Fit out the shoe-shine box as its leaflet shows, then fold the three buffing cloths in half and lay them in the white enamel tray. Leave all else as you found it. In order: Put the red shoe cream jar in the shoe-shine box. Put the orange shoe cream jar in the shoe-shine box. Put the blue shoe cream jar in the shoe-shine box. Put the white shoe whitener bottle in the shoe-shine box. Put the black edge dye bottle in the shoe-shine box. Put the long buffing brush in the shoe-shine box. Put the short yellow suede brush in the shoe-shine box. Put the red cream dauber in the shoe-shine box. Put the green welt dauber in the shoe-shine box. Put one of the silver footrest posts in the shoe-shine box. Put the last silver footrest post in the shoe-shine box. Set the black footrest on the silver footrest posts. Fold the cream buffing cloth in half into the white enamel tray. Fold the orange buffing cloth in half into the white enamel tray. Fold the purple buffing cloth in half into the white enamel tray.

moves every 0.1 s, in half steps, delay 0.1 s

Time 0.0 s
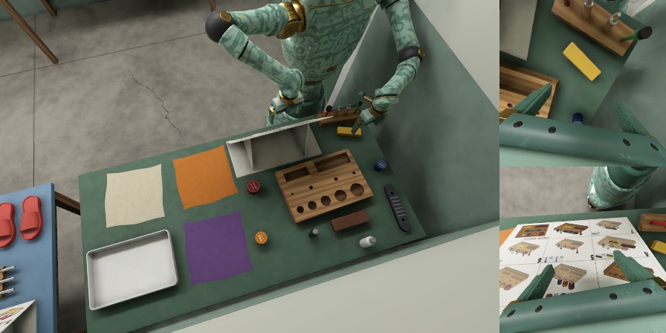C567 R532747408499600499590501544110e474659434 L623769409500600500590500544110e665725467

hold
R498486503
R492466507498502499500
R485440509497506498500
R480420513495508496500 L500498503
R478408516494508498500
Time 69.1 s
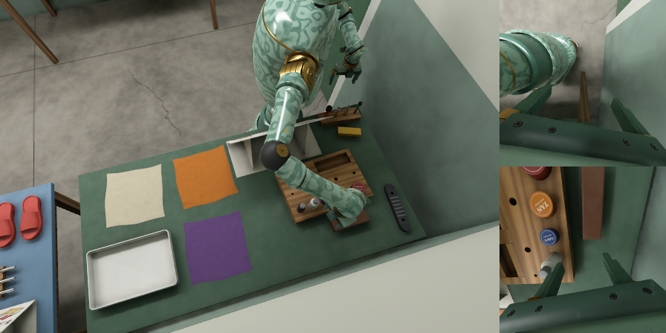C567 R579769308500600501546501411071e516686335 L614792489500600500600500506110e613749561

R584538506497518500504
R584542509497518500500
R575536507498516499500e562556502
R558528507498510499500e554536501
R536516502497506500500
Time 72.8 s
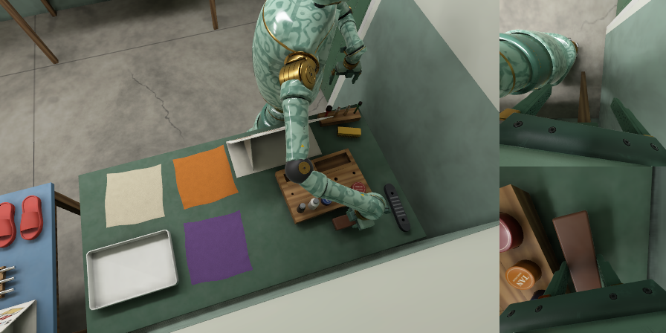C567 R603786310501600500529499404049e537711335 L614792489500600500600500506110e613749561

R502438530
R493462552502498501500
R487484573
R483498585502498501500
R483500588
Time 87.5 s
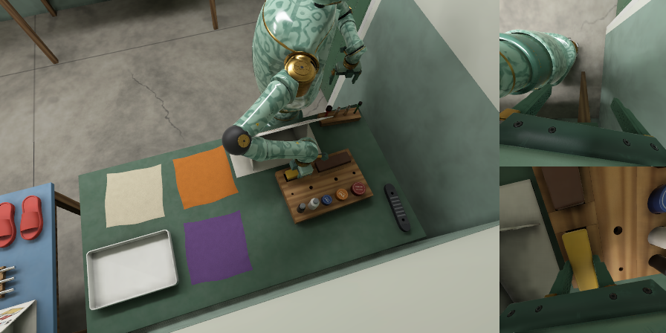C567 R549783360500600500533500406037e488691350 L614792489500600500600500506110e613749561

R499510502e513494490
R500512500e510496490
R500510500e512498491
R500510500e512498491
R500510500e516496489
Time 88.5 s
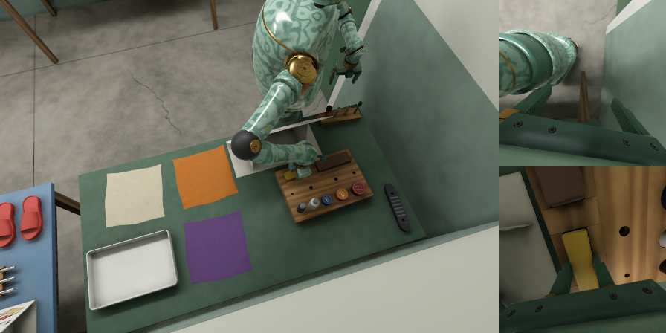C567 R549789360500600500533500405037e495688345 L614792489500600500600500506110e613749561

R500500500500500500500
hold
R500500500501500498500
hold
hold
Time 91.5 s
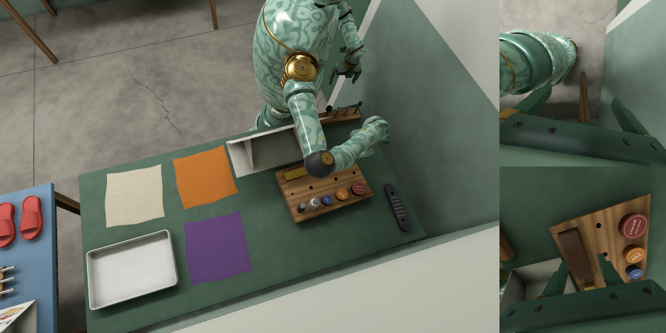C567 R603768374487599497525500403054e550697334 L614792489500600500600500506110e613749561

R563492566498506506500
R534492574500508507500
R500494586498510509500
R475496595498512509500
R470498598498512509500
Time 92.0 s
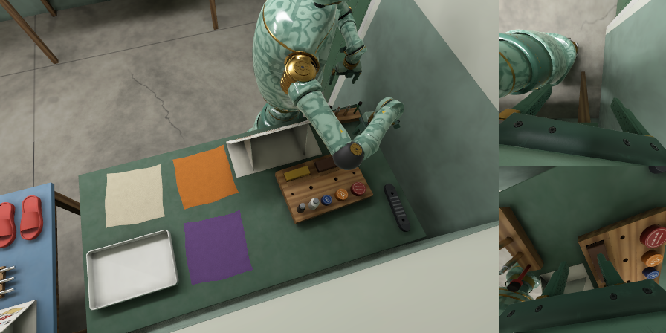C567 R612766394480598496518500402054e574699342 L614792489500600500600500506110e613749561

R470498598500512510500
R471496596500512510500
R465498594500512510500
R462500592501510508500
R455506589501506506500
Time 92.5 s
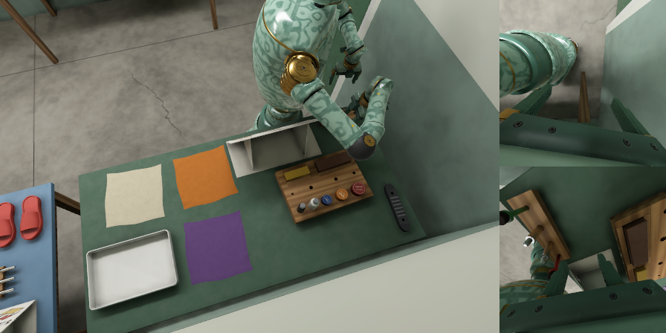C567 R603766419471596498507500400054e589706353 L614792489500600500600500506110e613749561

R447510583
R450510568
R462508549
R478504529
hold
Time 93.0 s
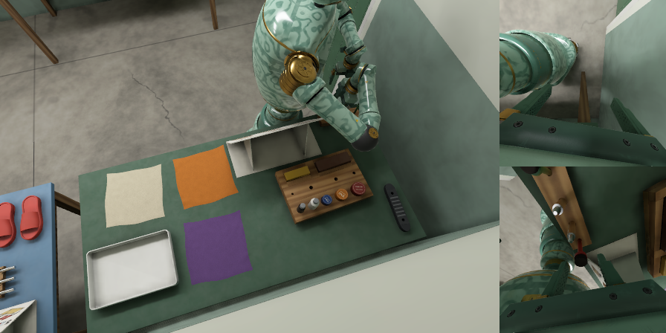C567 R592768436470595498505500400054e597715365 L614792489500600500600500506110e613749561

hold
hold
hold
R496506499
R493516500500500500495
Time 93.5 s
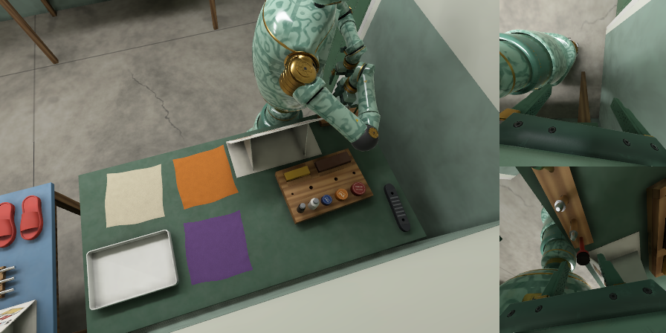C567 R592768437470595499505500400054e597716366 L614792489500600500600500506110e613749561

R488524499499500502500
R487530500499500502495
R487532500
R487530500
R491524498
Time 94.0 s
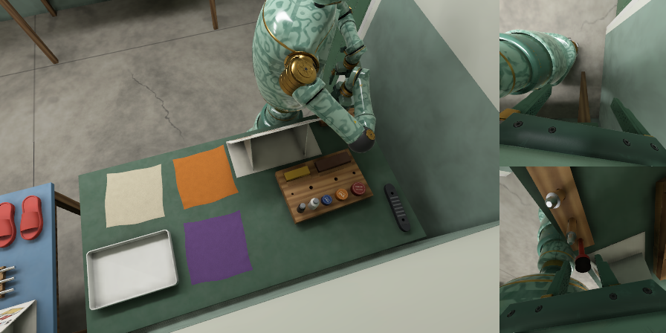C567 R589775437469595498505500400045e596719367 L614792489500600500600500506110e613749561

R493518500
hold
R497502500500500500497
R500500500
R500500500500500500492
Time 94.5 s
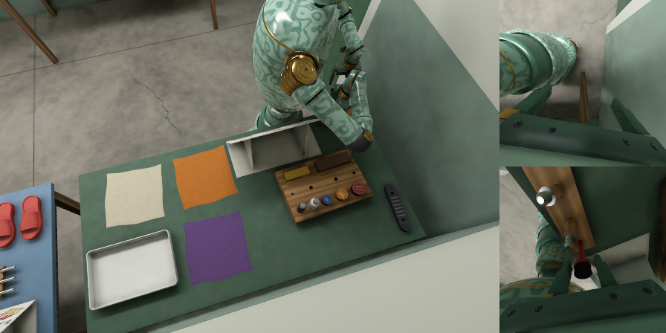C567 R588779437469595498505500400042e594722366 L614792489500600500600500506110e613749561

hold
R500498500500500500492
hold
R500500500501500498492
hold
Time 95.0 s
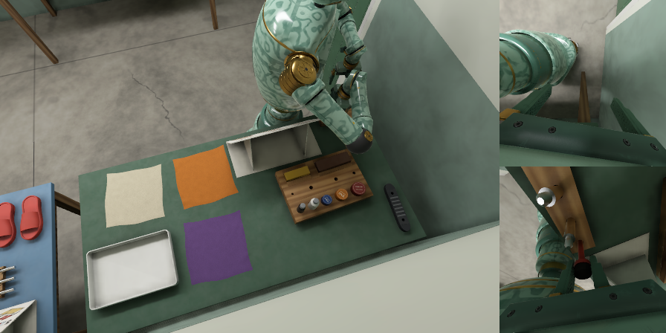C567 R588779437469595498505500400027e594722366 L614792489500600500600500506110e613749561

R497500500500500500500
hold
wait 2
R500488500
R500478500
R500472500
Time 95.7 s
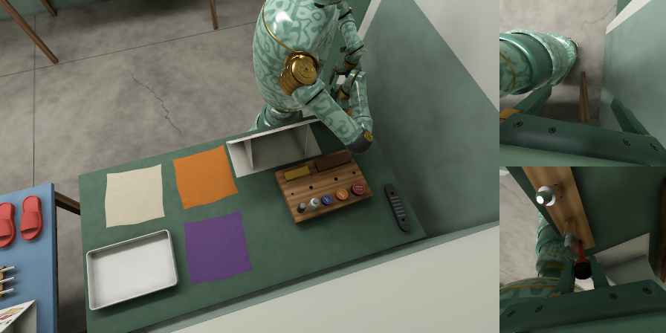C567 R588778437469595498505500400026e594721366 L614792489500600500600500506110e613749561

R498472499
R498472499
R500470500
R500464500
R504458495
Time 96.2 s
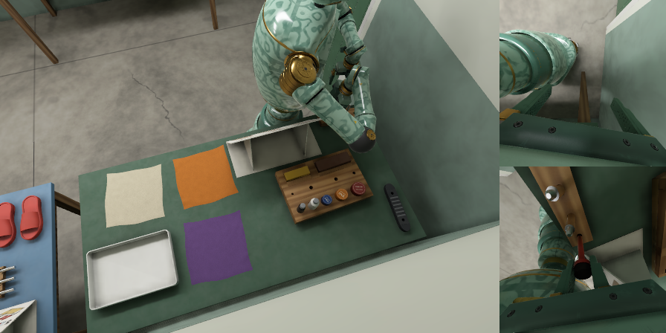C567 R588771436469595498505500400026e596718366 L614792489500600500600500506110e613749561

R518462473500490500500
R530470448500482500500
R541480430500476500500
R547488423500472500500
R549492419499472502500
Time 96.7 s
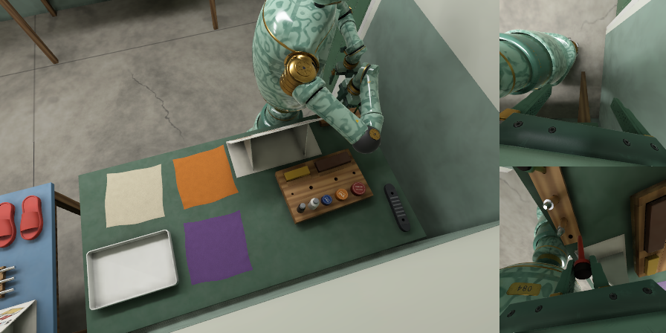C567 R593762427470595495516500401026e594707359 L614792489500600500600500506110e613749561

R548492421498472499500
R537494425498470499500
R525496428498466499500
R517498432500466500500
R514500435500466500500
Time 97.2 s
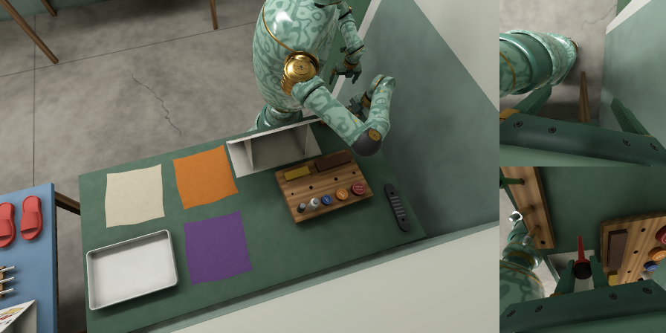C567 R604761407472595487542500409026e588695351 L614792489500600500600500506110e613749561

R513500434498466499500
R512500436498464499500
R512500436500464500500
R513500437500466500500
R513500437498466499500
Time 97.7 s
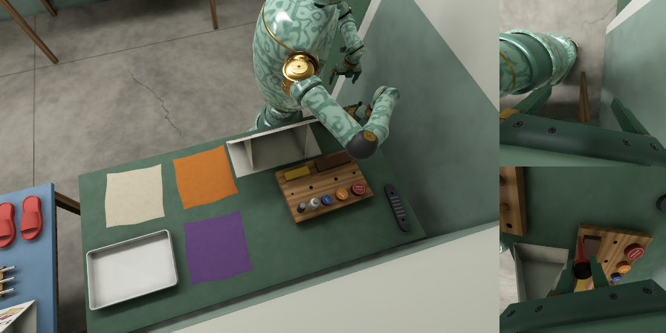C567 R608761390477595479569500427026e581688345 L614792489500600500600500506110e613749561

R513500437498466499500
R512500436500466500500
R512502436500466500500
R508508433500466500500
R506514434498466499500
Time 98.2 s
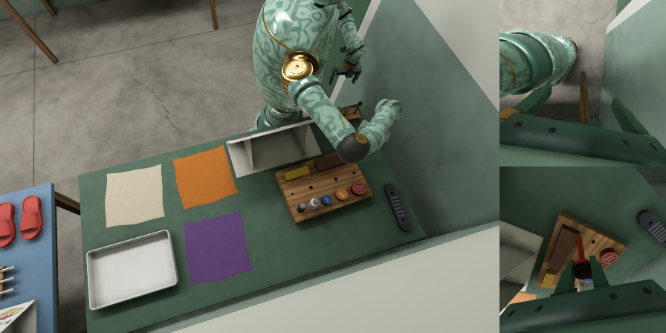C567 R612761374485595473587500451026e572684340 L614792489500600500600500506110e613749561

R501520446498474499500
R498520460500482500500
R497514480500490500500
R499504494
hold
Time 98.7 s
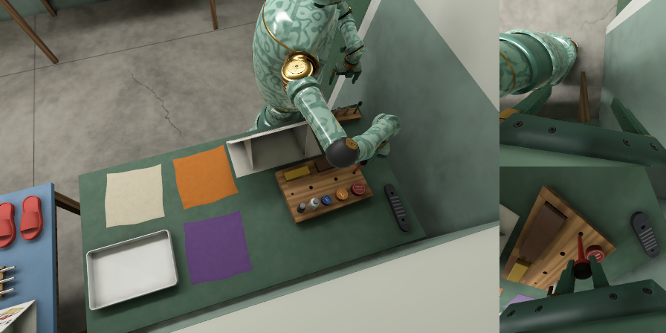C567 R612766361491595471596500471026e565685337 L614792489500600500600500506110e613749561

hold
hold
R500506500
R501514498
R501518498498500499500
R501516498
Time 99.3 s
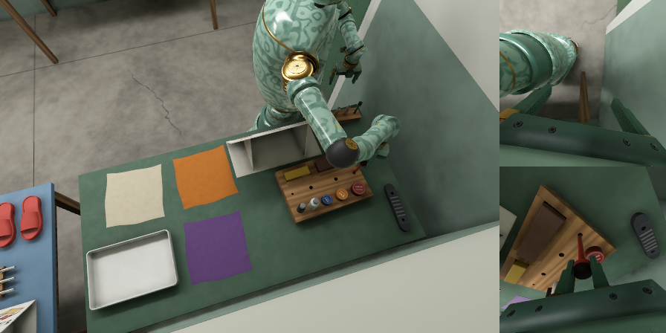C567 R613768361491595470596500471026e565685337 L614792489500600500600500506110e613749561

R500508500
hold
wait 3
R500500500
R500502500
R500504500
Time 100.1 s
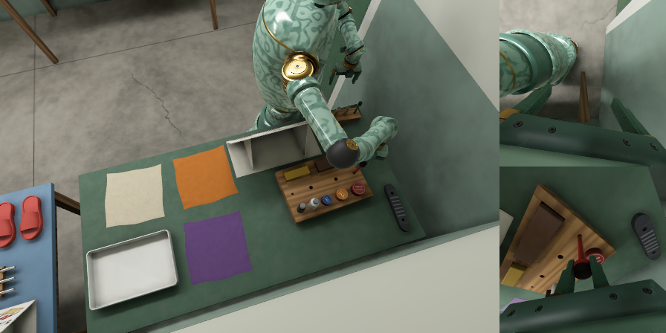C567 R613770361492595470596499471026e566687338 L614792489500600500600500506110e613749561

R500508500
R500510500
R499510502
R499508502
R498508499
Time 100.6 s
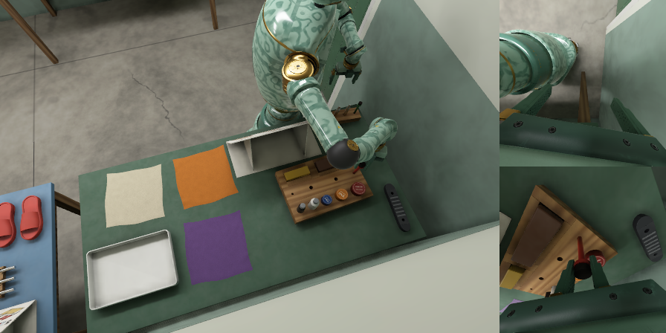C567 R613772361492595470596499471026e566688338 L614792489500600500600500506110e613749561

R498510499
R500510500
R500510500
R500510500
R499510502
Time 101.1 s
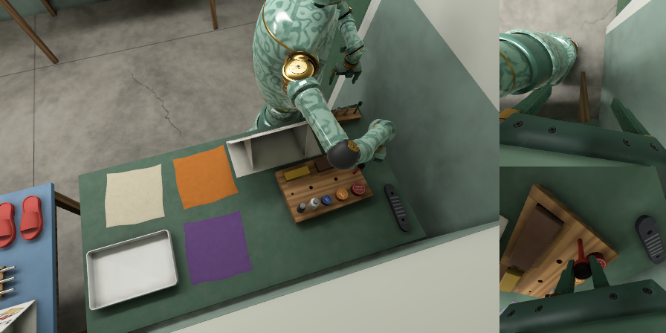C567 R613775361492595470596499471026e567689338 L614792489500600500600500506110e613749561

R499508502
R500508500
R500500500
hold
hold
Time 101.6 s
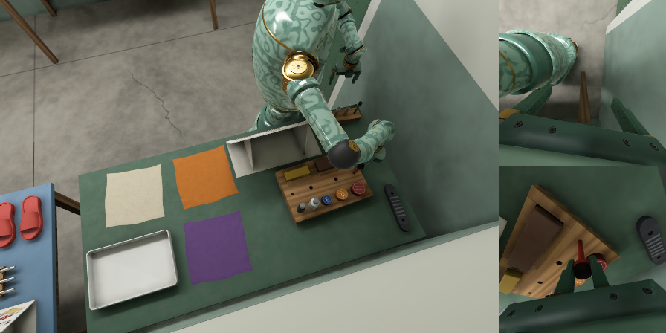C567 R613776361492595469596499471026e567690338 L614792489500600500600500506110e613749561

hold
hold
hold
R498500499500500500518
hold
hold
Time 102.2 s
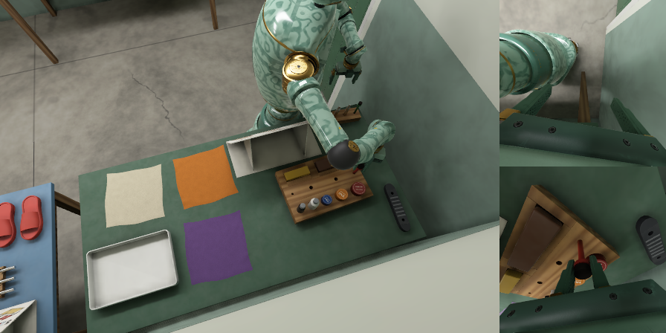C567 R613776361492595470596499471028e567690338 L614792489500600500600500506110e613749561

hold
R499498502
hold
R500488503
R503470510
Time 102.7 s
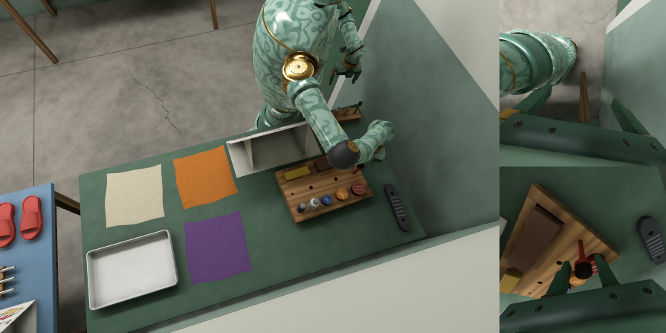C567 R613776361492595470596499471044e567690338 L614792489500600500600500506110e613749561

R505452519501502498500
R509440527501504498500
R512448537503512500500
R515470547504522498500
R517490553506528495500
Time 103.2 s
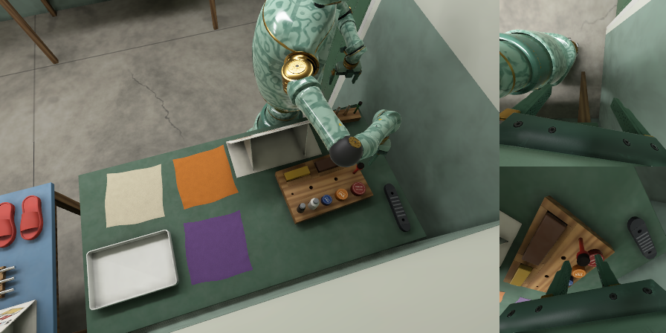C567 R614764366491595471594498467044e568685339 L614792489500600500600500506110e613749561

R517498556508530496500
R519500557509532495500
R519500557509532495500
R519500557509532495500
R519498557508532496500
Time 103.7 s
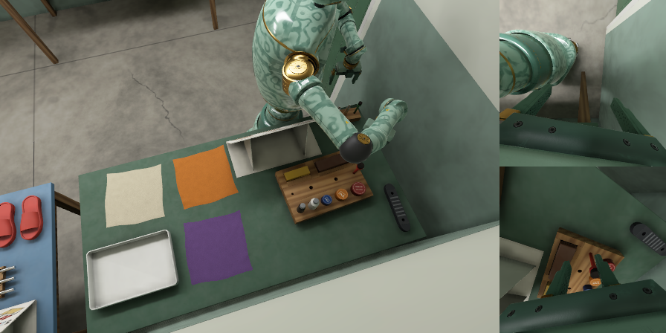C567 R619763381489597480582498443044e577688343 L614792489500600500600500506110e613749561

R519498557508530496500
R519498557508530493500
R518500562508532493500
R515502569506532492500
R513504578505530491500
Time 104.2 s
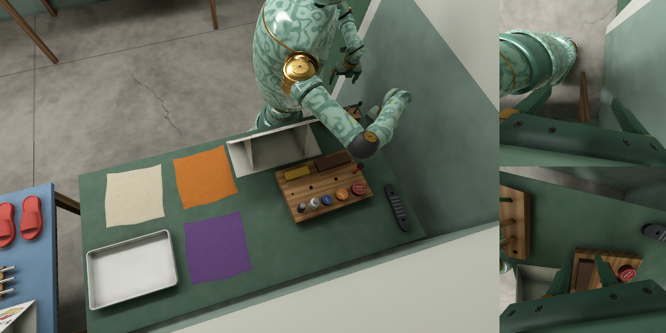C567 R624763396489599490562499422044e584692348 L614792489500600500600500506110e613749561

R511504581505530491500
R509504583505530491500
R511504584505532491500
R511504584505532491500
R511504584505532491500
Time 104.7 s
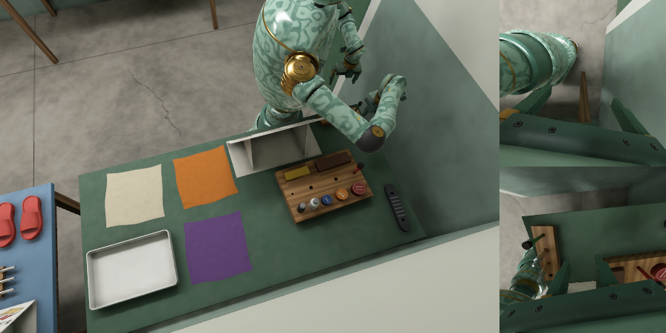C567 R627764417495600497538499407044e594699357 L614792489500600500600500506110e613749561

R505506585503526492500
R495512585502516494500
R490514575502508497500
R489512557
R492508534
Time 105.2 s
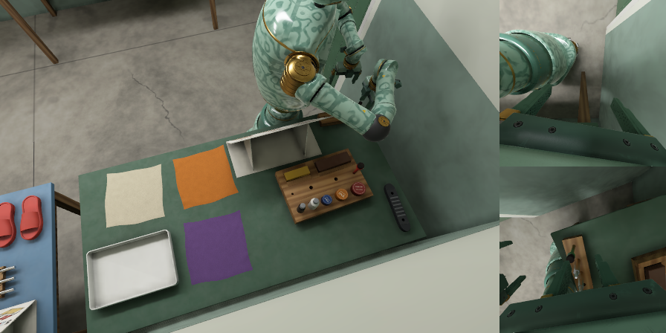C567 R627766439500600500519500402044e604705371 L614792489500600500600500506110e613749561

R495504514
R498500503
hold
hold
R500506500
R499516502498500499494
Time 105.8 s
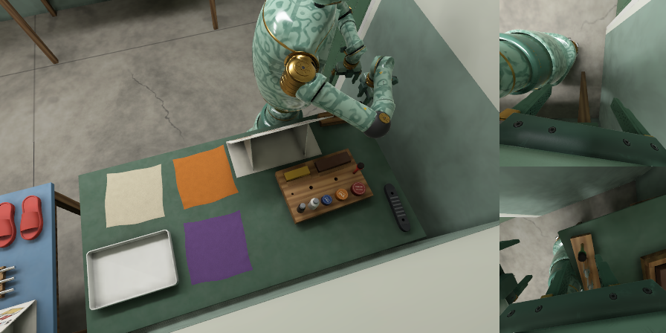C567 R626768443500600500519500402044e605707374 L614792489500600500600500506110e613749561

R499526502
R499532502500500500496
R499536502
R499534502
R499528502
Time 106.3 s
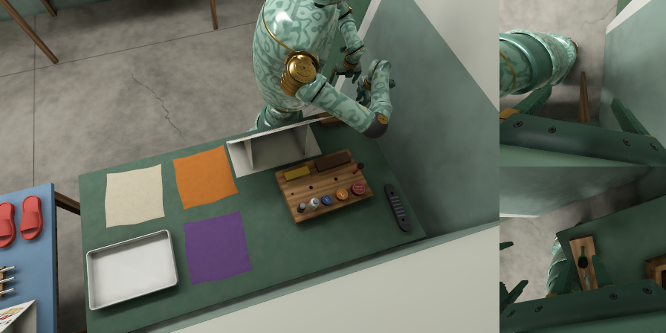C567 R626774444500600500519500402034e605711375 L614792489500600500600500506110e613749561

R500518500
R500508500
R500502500500500500497
hold
R497500500500500500492
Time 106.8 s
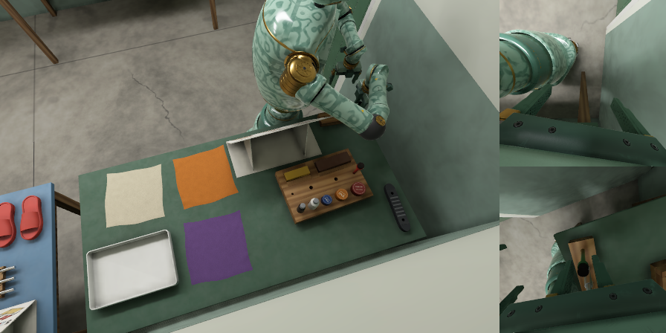C567 R626779444500600500519500402031e604713376 L614792489500600500600500506110e613749561

hold
R500500500500500500492
R500498500
R500498500500500500493
hold
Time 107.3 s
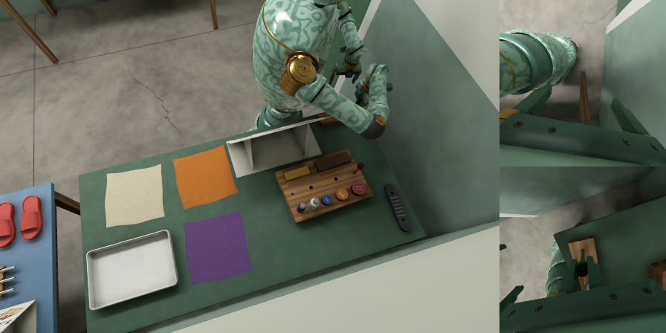C567 R626779444500600500519500402017e604713376 L614792489500600500600500506110e613749561

R500500500500500500493
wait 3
R498488499
R498478499
R500472500
R500474500
